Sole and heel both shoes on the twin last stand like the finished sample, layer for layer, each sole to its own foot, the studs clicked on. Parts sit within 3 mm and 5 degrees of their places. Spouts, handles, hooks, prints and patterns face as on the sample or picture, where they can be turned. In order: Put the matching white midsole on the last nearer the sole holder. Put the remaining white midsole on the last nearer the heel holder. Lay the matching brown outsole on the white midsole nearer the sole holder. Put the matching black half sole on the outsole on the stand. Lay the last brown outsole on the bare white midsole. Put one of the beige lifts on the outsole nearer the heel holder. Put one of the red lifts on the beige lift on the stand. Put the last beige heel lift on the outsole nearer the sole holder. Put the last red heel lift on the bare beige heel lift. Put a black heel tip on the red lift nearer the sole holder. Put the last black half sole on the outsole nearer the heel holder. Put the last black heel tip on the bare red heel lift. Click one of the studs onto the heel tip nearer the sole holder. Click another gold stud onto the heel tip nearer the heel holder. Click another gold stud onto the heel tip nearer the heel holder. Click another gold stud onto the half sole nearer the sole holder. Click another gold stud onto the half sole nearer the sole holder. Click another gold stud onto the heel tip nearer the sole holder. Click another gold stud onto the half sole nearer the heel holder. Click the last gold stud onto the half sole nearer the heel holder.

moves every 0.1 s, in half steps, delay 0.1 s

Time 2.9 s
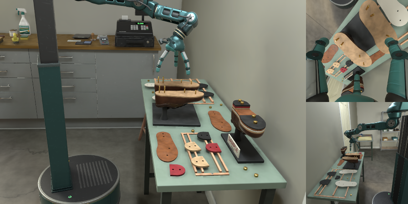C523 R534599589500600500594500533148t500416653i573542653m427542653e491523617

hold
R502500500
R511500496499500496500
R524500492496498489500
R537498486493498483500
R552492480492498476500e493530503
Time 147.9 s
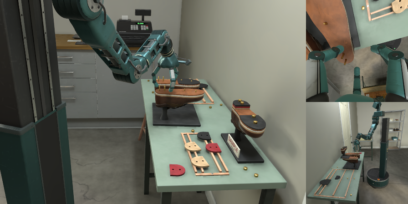C523 R526614563500600501432500427074t500456652i540523652m460523653e484576496

R537538411498520500500t500506499i492495498m508495498
R537546415498520500500t500502500i497498500m503498500
R538550417500518500500t500504499i495497499m505497499
R538554419500518500500t500500501i501500501m500500501
R538556421498518500500
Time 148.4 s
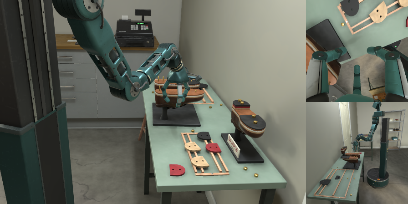C523 R535625540500600501420500440059t500462652i533519652m467519652e483586481

R539558423498520500500
R539558425500520500500
R537560425500518498500
R536558429500516498500
R534554433500516500500
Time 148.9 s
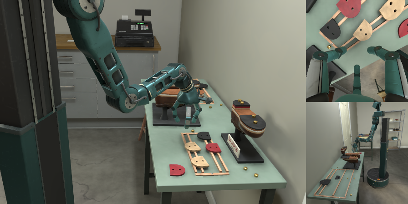C523 R545640520500600500411500454061t500461653i534519652m466519653e482592469

R527544446500514500500
R520530463498510498500
R512516480
hold
R500502500500500500500
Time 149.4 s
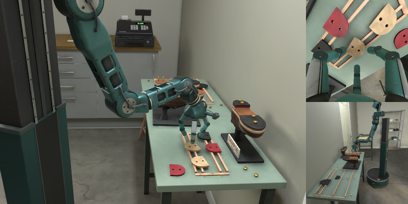C523 R551649509500600500407500463061t500461653i534519652m466519653e482593463

hold
hold
R498508502500502500500
R498520502500504500500
R498532502500504500500
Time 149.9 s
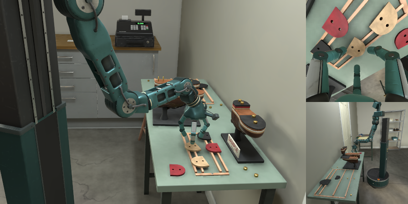C523 R551650510500600500407500464061t500461653i534519652m466519653e482593463

R498538502
R498536502
R500526500
R500514500
hold
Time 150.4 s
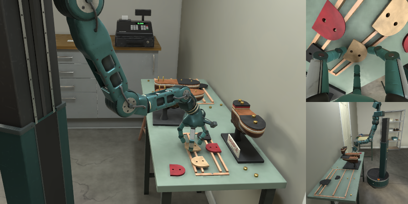C523 R551658510500600500406500465061t500461653i534519652m466519653e482593464

hold
Rt500502500i499499500m502499500
Rt500508500i494497500m507496500
Rt500512500i490494500m511494500
Rt500513500i490494500m511494500
Rt500506500i491495500m505497500
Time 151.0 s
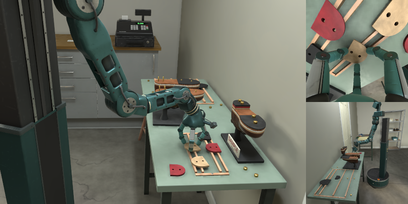C523 R551658510500600500406500465050t500468653i530517652m472516653e482593464

Rt500501499i498499499m503499499
Rt500504498i494496497m507496497
Rt500508497i490494495m511493495
Rt500510497i487492495m514492495
R500500498
R500494498
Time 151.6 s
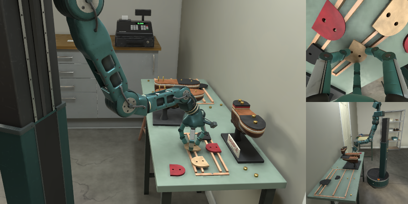C523 R551658510500600500406500465044t500472653i528516653m473515653e482593464

R500486500t500510496
R500478500m514492494
R500470500
R500468500
R500470500
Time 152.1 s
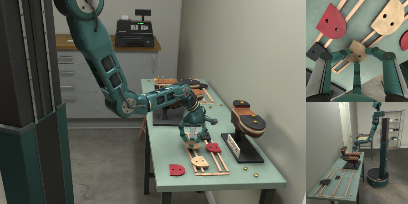C523 R551654510500600500406500465044t500472653i528516653m473515653e481593464

R500474500
R500484500
R500494500
hold
hold
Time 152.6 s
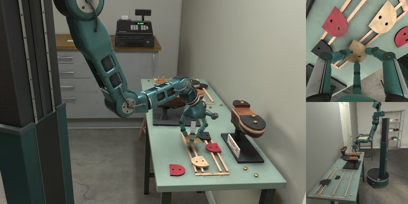C523 R551649510500600500406500465044t500472653i528516653m473515653e481593464

hold
hold
R500498500
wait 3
R497480508500504500500
R493458517500508500500
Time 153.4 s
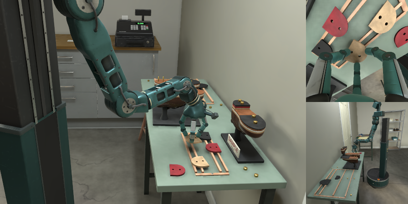C523 R551648510500600500406500465044t500472653i528516653m473515653e482593464

R483438538500510500500
R473428554500510500500
R468420568500510502500
R465422573500510502500
R464426579500510502500
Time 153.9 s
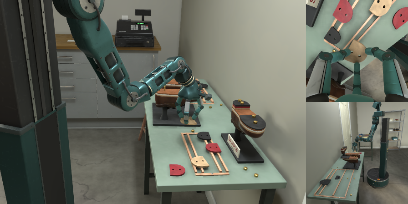C523 R545630523500600500404500474044t500472653i528516653m473515653e483591471

R462430581500510500500
R460432582502510500500
R459436584502510502500
R459444588500512502500
R458452592500512502500
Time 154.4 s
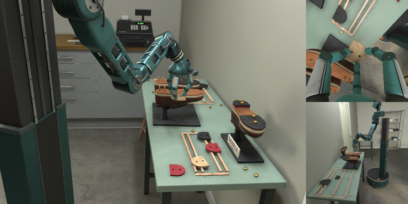C523 R534613544499600501401500483044t500472653i528516653m473515653e485582487

R455462596500510500500
R455476598502510500500
R455496596502512500500
R458510590500512500500
R466518569500508500500
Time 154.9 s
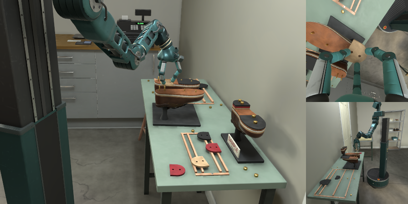C523 R523607570499600501400499494044t500472653i528516653m473515653e482566507

R478520545
R490516523502502500500
hold
R500500498
hold
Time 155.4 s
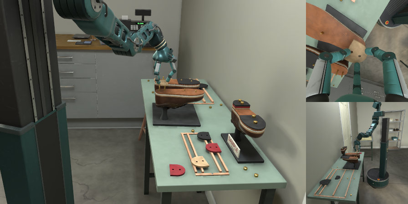C523 R519610579499600501400499497044t500472653i528516653m473515653e480556515

hold
R498506498
R498510498
R498512498
R498512498
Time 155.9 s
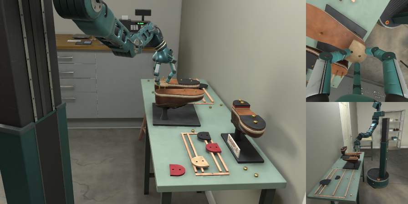C523 R519611578499600502400499497044t500472653i528516653m473515653e480557514

R498514498
R500512500
R500506500
hold
hold
R500506498
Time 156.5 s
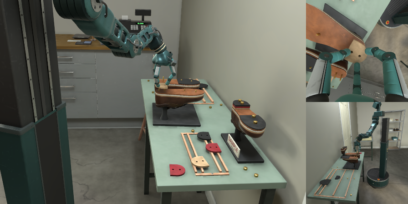C523 R518614578499600502400499497044t500472653i528516653m473515653e480557514

R500512498
R500520500498500500500
R500524500
R500520500
R500514498
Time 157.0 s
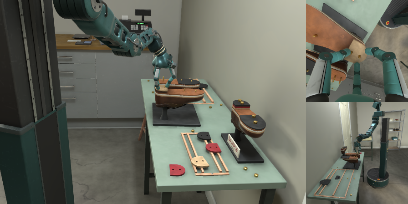C523 R518618578499600501400499497044t500472653i528516653m473515653e480556515

R500508498t500505498i491495497m509495496
Rt500496499i499500498m500500498
R498502500t500490500i505503500m494504499
Rt500489500i506504500m492504500
R500498500
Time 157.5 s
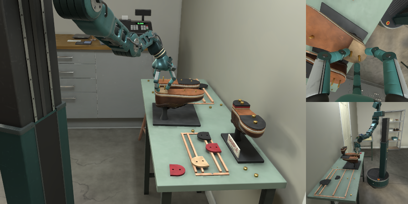C523 R518620578499600501400499497047t500468652i528516652m473516652e480556515

Rt500497500m497502500
hold
R500496500
R502480498500498500500
R506460491500496500500
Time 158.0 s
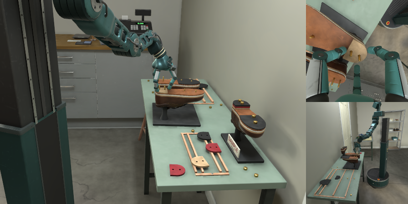C523 R518620578499600501400499497061t500461652i534519653m466519652e480556515

R525456462500492500500
R544462432500488500500
R557480412500488500500
R564496407500490500500
R566514410498494500500
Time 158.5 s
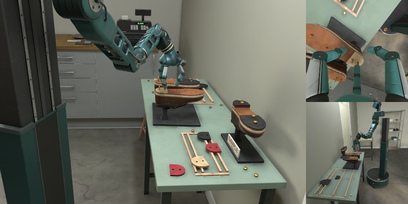C523 R528611564500600501401500488062t500461652i534519653m466519652e483568505

R567526414498494500500
R567538416498494500500
R567544418
R564548420500496500500
R564552424
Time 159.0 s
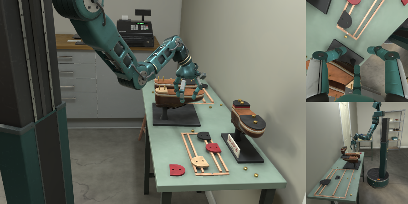C523 R546619541499600500401499484062t500461652i534519653m466519652e489579489

R563558425500496498500
R561562427
R560564431
R560566431500498500500
R558566435
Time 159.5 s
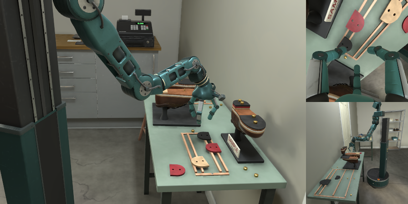C523 R560633524500600500402500481062t500461652i534519653m466519652e494583477

R553562438
R543548452
R530534467
R515518484
hold
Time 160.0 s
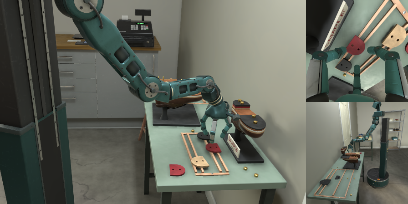C523 R573648509499600500402499480062t500461652i534519653m466519652e500582471

hold
hold
R498512502498498498500
R498524502
R498536502
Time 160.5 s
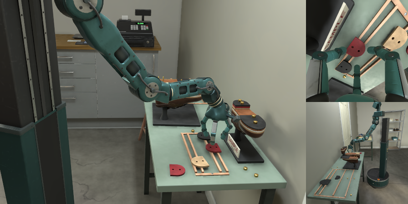C523 R573650509501600500402501479062t500461652i534519653m466519652e500582471

R500538502
R500534500
R500524500
R500512500
hold
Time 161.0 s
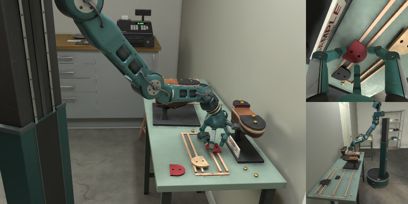C523 R573658509501600499402500479062t500461652i534519653m466519652e502580473

hold
Rt500502500i497499500m502499500
Rt500508500i493496500m507496500
Rt500512500i490494500m510494500
Rt500512500i489494500m510494500
Rt500501500i497498500m502499500
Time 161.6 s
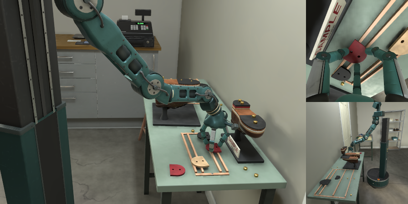C523 R573658510501600500402501479045t500470652i527516653m473516652e502580473

Rt500504498i493496497m506496497
Rt500507497i489494495m510494496
Rt500509497i488493495m512493495
hold
R500496498
R500490498
R500482500
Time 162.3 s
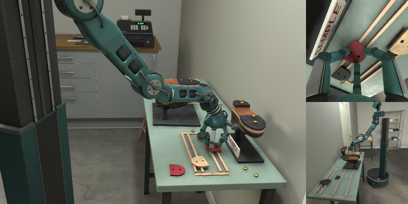C523 R573658509501600500402501479044t500470652i526515653m473516652e502580473

R500476500
R500472500
R500470500
R500470500
R500474500
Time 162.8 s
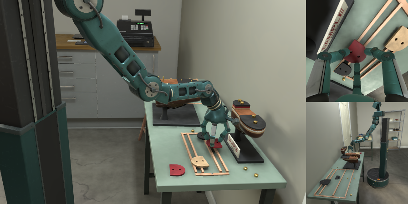C523 R573652509501600500402501479044t500470652i526515653m473516652e500582472

hold
R500496500
hold
hold
R495480507
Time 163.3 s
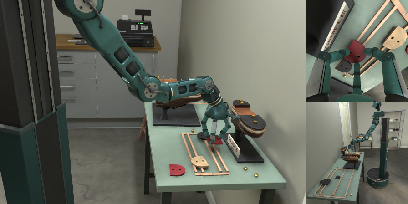C523 R573648509501600500402501479044t500470652i526515653m473516652e500582471

R487460516
R472440532500502500500
R459430548
R451426561
R446430566500502502500
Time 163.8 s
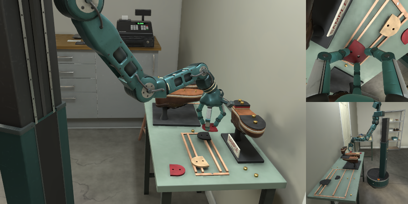C523 R567635517501600500402501480044t500470652i526515653m473516652e497583474

R444434570
R443436572
R443438574502502500500
R441442575
R438448577
